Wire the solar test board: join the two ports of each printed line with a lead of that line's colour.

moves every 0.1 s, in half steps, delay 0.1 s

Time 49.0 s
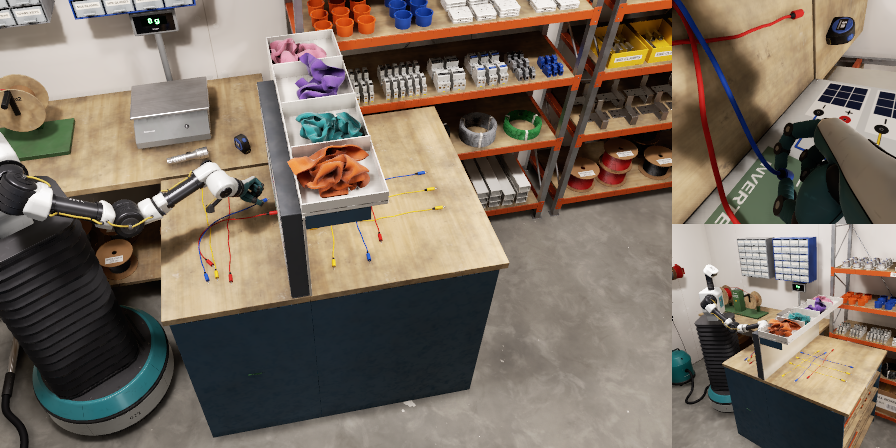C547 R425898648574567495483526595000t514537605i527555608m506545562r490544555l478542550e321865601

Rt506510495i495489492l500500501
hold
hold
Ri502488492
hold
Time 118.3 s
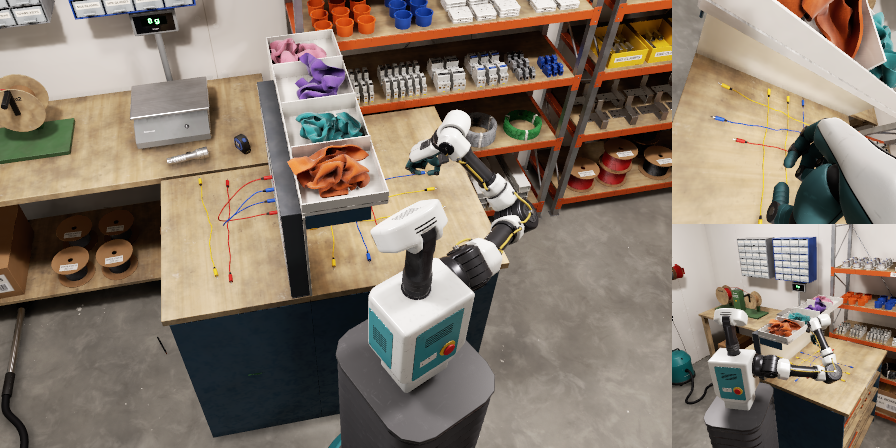C547 R555838611516598506405514527008t517530606i518564608m506543574r490540566l479539559e616836563

R432596525495482510500
R432600512497484510500
R435598502497486510500
R437598495496486508500
R438600488496486506500
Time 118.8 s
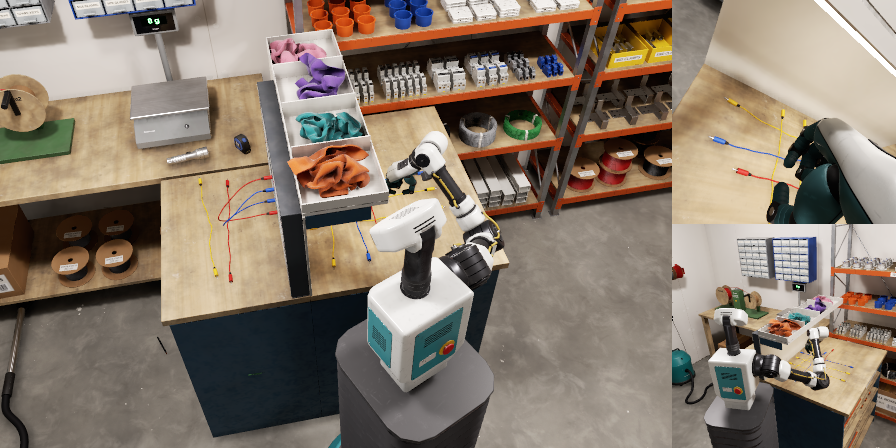C547 R537865616506600502401506511008t517530606i518564608m506543574r490540566l479539559e596859562

R438600482496486506500
R440600475498488507500
R442598470498488507500
R445598465496486506500
R449598459496484506500
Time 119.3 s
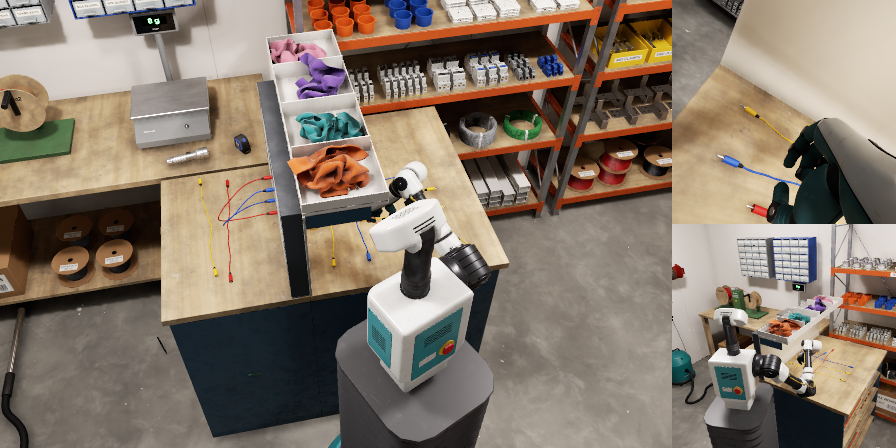C547 R521892611500600499400500498008t517530606i518564608m506543574r490540566l479539559e580875552

R455596459496484506500
R470580464496486506500
R483554476498490505500
R495526485499494503500
R497506492
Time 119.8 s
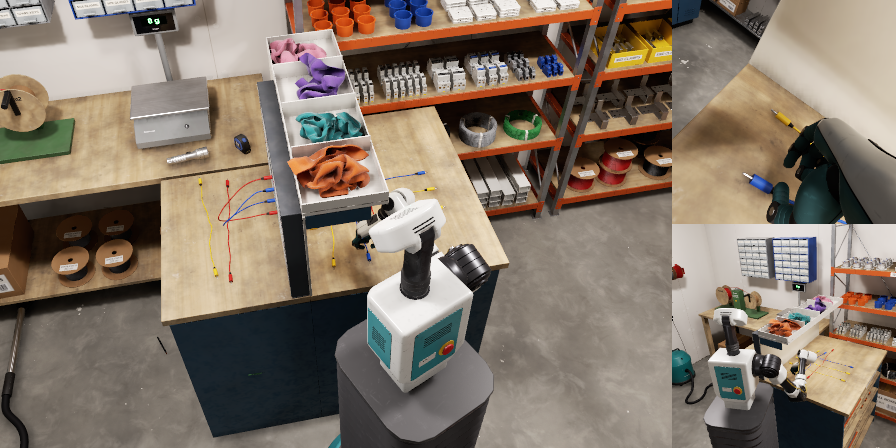C547 R513913603496600495401495487008t517530606i518564608m506543574r490540566l479539559e571883542

hold
R499496498
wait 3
R501498497
hold
R501496497
hold
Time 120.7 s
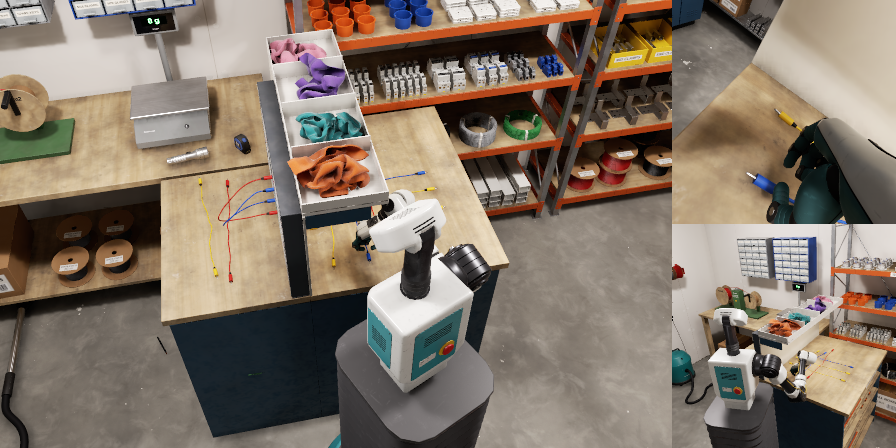C547 R513914602496600495401495486008t517530606i518564608m506543574r490540566l479539559e571884541

hold
R499506498500498500500
R499516498
R497522497500498500500
R499526496500496500500
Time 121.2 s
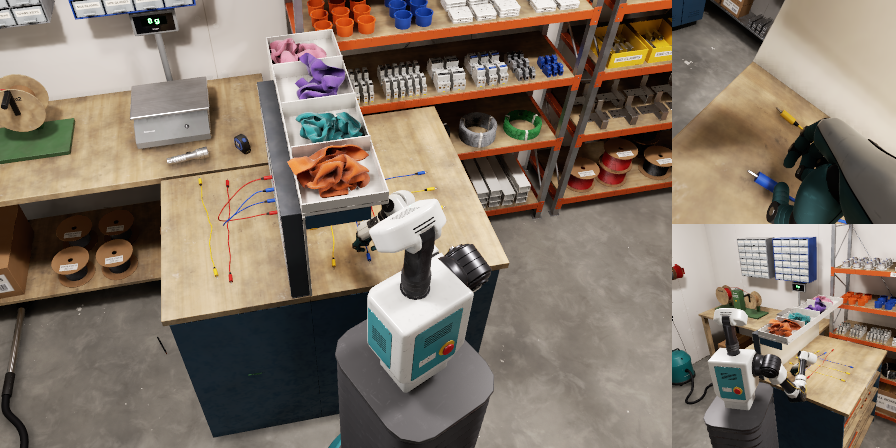C547 R513915602496600494401495485008t517530606i518564608m506543574r490540566l479539559e571884541

R499526498
R499526498
R499520498
R499512496
R499504498
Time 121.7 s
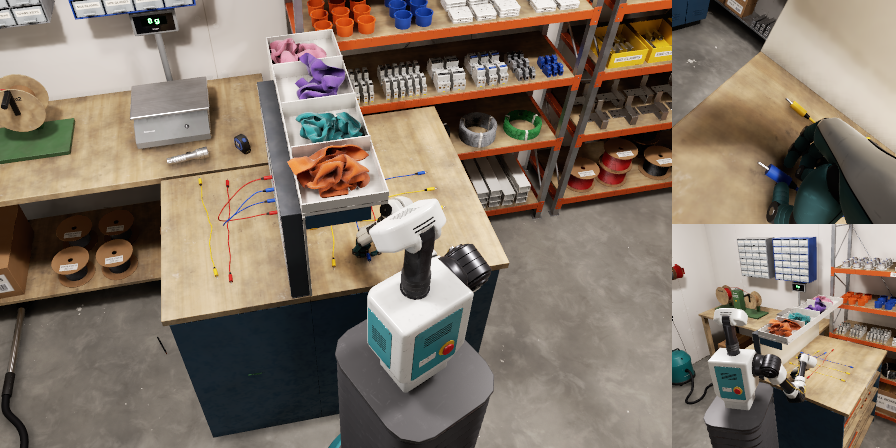C547 R513923602496600494401495484008t517530606i518564608m506543574r490540566l479539559e570884540

hold
hold
Rt500500501
Rt500504501i500495501
Ri501495500
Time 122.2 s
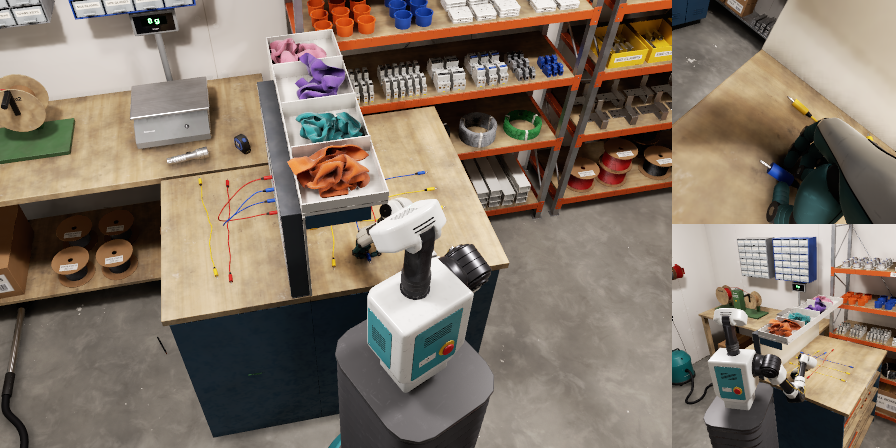C547 R513923602496600494401495484008t517531606i518564608m506543574r490540566l479539559e570884540

Rt500504500i501495500
Ri501494500
Rt500500499i500497499
Rt501506496i501493495m500500498r500500497l500500498
Rt501511493i502489492m500500497
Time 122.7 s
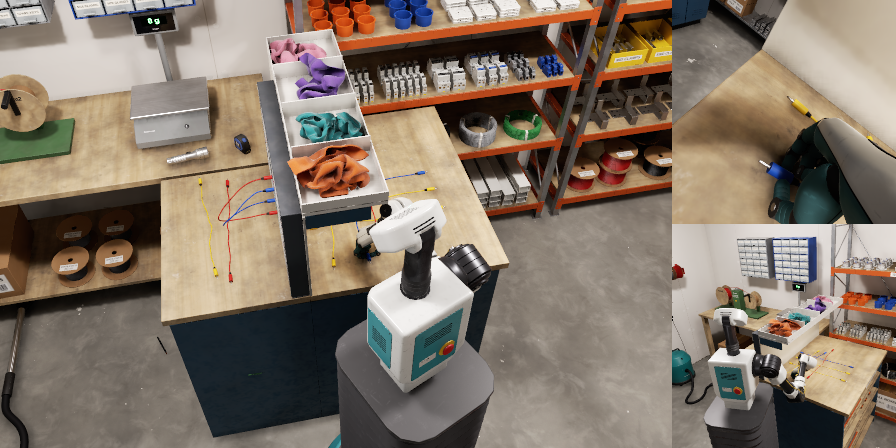C547 R513923602496600494401495484002t517533606i518558609m506543574r490540566l479539559e570884540

Rt501512494m500500497r500500497l501500497
R499494496t501513494i502488494m500500497r500500497
R499482498m500500497r500500497l501501498
R503464501498502501500m500500497r500500497l500500498
R510436511484510504500t503512495m500500497r500500497l500500498
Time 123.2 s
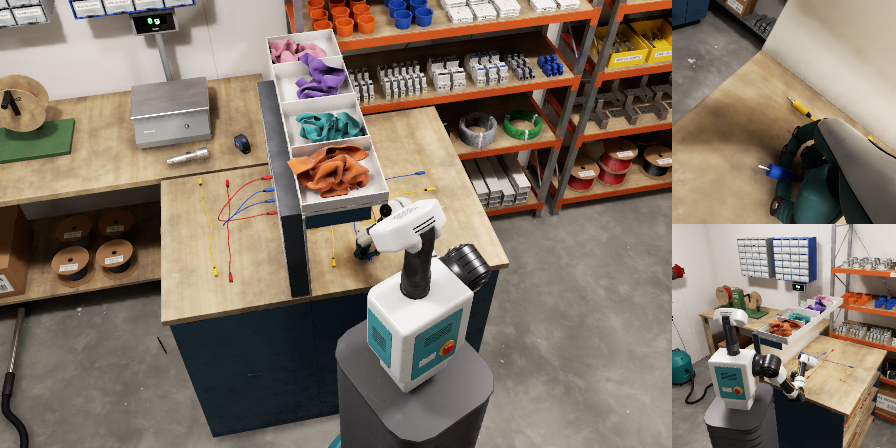C547 R513923602496600494401495484000t516536605i524556607m507543569r490540562l479540556e570884540

R519418523470520506500
R528424535458528509500t505511494m500500497r500501497l500501498
R533444537450532510500i496488492m500500497l500501498
R533460539447536511500
R533470537447536511500
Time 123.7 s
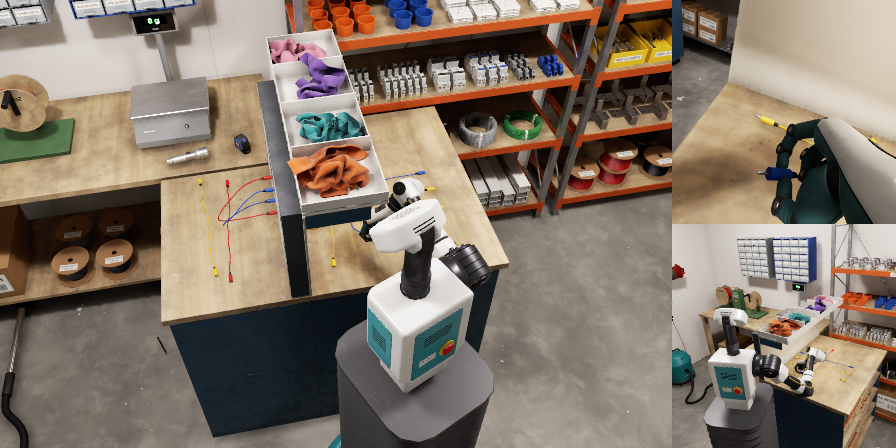C547 R518906608487594468401488505000t516536605i524556608m507543565r490541558l479540552e578875552

R535476536448536510500t504512494i501488492m500501499r499501499l500501499
R536478536448536510500
R536478536448536510500i502489493m500501499r500501499
R536478536448536510500
R537476538450536510500t501512494m500501499r500502499
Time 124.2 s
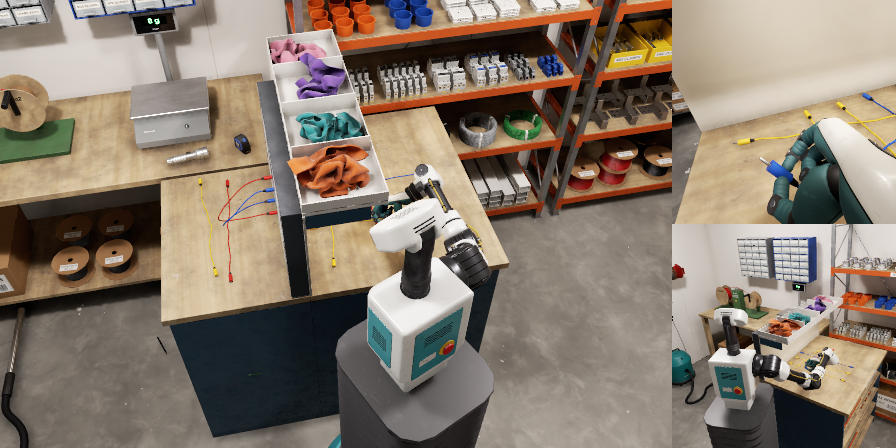C547 R527899618463567436410491543000t520535605i518557607m507544563r490542556l478542551e583865561

R540468539450536510500
R543452542454532508500
R544432544460528508500
R538402541476522504500
R534380535489514500500
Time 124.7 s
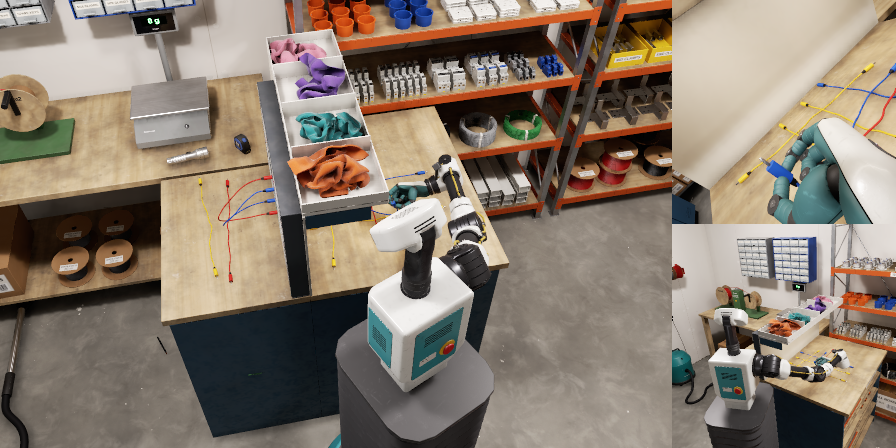C547 R537888629438533429427508568001t519535605i519557608m507545562r490543556l478542551e585854569

R526366518495510498500
R517364500495508498500
R513362484497508497500
R513360476497506497500
R511364471495506498500
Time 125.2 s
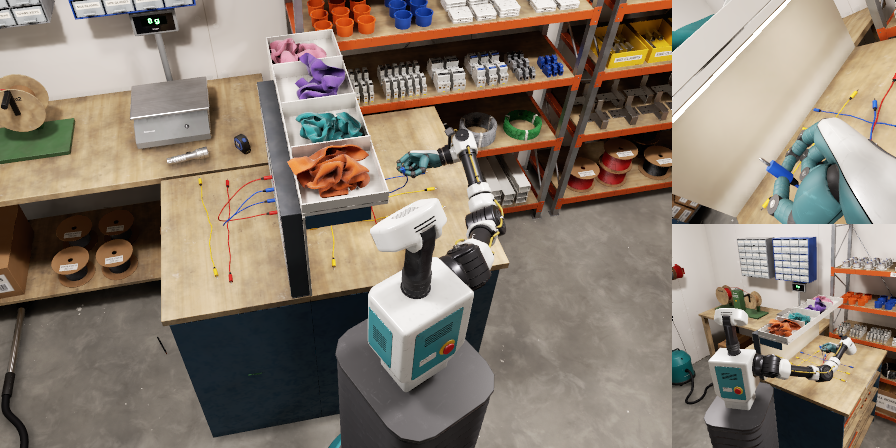C547 R543855634431530434435514574001t519535605i519557608m507545562r490543556l478542551e599848568

R509364467495508498500
R508370463496508495500
R508382463497506497500
R504398464497504497500
R504412469497504497500
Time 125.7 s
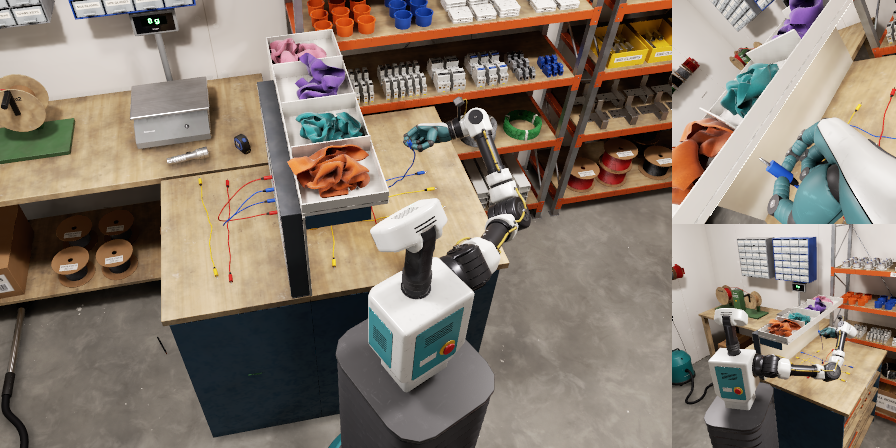C547 R546821626428530437440519578001t519535605i519557608m507545562r490543556l478542551e613836565

R502424471497504499500t501512495i503488493
R503434473497504499500
R504434471497506499500
R504430469497506499500
R503420461497506497500
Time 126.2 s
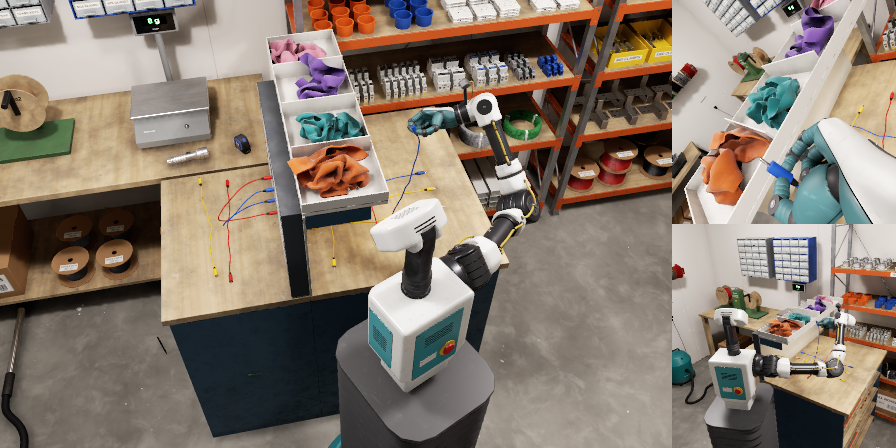C547 R547804620427530439443522579001t519535605i518557608m507545562r490543556l478542551e617828564

R504408452496506495500
R504396441496510495500
R504386430496512495500
R507384419495514493500
R504392411494518494500
